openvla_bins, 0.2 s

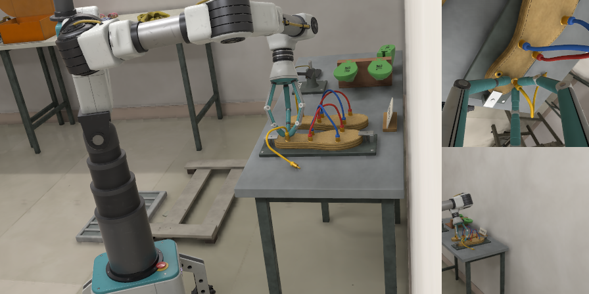R 187 -39 1588, 5 100 -6, -24 -5 -97, 13, tips 0 -16 199, 10 6 197, -10 6 197. Base. Camera 1511, -16 -90 -42

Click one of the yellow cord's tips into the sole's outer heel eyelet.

128 128 128 128 128 128 0 128 128 128 128 128 128 128 128 128 128 128 128
